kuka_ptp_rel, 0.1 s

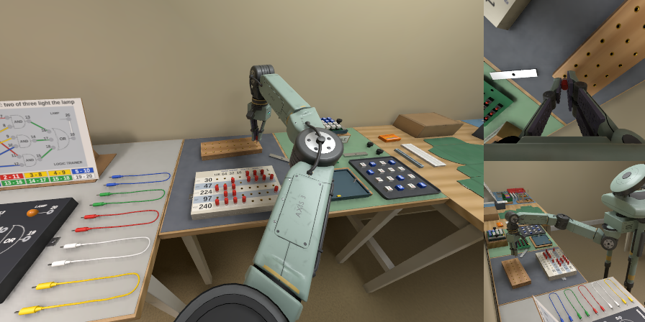R joints 43 106 -85 54 -80 103 -126, 851 -170 84, 0 0 -100, 66 75 0, 9. Torso joints 522. Base. Head -8 40. Camera 240 -12 461, 76 -11 -64, -14 -99 0

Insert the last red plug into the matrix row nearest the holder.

PTP_REL {A1 2.29, A2 0.76, A3 1.25, A4 4.82, A5 1.36, A6 0.39, A7 3.50}
GRIP(0.0)
